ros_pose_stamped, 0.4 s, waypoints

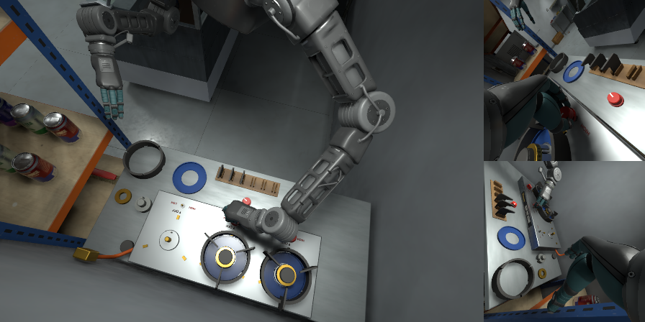R 437 -45 294, 41 2 -91, 30 94 15, 96, tips 15 -12 123, 21 106 124, 4 106 125, -13 107 122. L 384 452 112, 20 -4 -98, -18 98 -8, 22, tips 15 -24 124, 24 -61 125, 6 -63 125, -10 -43 56. Base. Camera 500 552 917, -31 -27 -91, -72 70 4
right_pose: {position: {x: 0.4367, y: -0.0453, z: 0.2943}, orientation: {x: 0.164, y: 0.964, z: 0.044, w: 0.203}}
right_gripper: {position: 0.0960}
right_thumb: {thumb_x: 0.0149, thumb_y: -0.0120, thumb_z: 0.1231}
right_index: {index_x: 0.0211, index_y: 0.1056, index_z: 0.1242}
right_middle: {middle_x: 0.0039, middle_y: 0.1063, middle_z: 0.1253}
right_ring: {ring_x: -0.0125, ring_y: 0.1067, ring_z: 0.1216}
left_pose: {position: {x: 0.3835, y: 0.4523, z: 0.1117}, orientation: {x: -0.095, y: 0.990, z: -0.030, w: 0.098}}
left_gripper: {position: 0.0225}
left_thumb: {thumb_x: 0.0151, thumb_y: -0.0243, thumb_z: 0.1242}
left_index: {index_x: 0.0238, index_y: -0.0609, index_z: 0.1251}
left_middle: {middle_x: 0.0060, middle_y: -0.0627, middle_z: 0.1250}
left_ring: {ring_x: -0.0100, ring_y: -0.0435, ring_z: 0.0556}
base: {forward: 0.0000, left: 0.0000, turn_left: 0.000}

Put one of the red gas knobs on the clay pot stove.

right_pose: {position: {x: 0.4365, y: -0.0454, z: 0.2941}, orientation: {x: 0.164, y: 0.964, z: 0.044, w: 0.203}}
left_pose: {position: {x: 0.3824, y: 0.4512, z: 0.1094}, orientation: {x: -0.104, y: 0.990, z: -0.032, w: 0.086}}
left_gripper: {position: 0.0073}
left_thumb: {thumb_x: 0.0151, thumb_y: -0.0342, thumb_z: 0.1222}
left_index: {index_x: 0.0233, index_y: -0.0580, index_z: 0.1243}
left_middle: {middle_x: 0.0058, middle_y: -0.0550, middle_z: 0.1219}
left_ring: {ring_x: -0.0099, ring_y: -0.0436, ring_z: 0.0556}
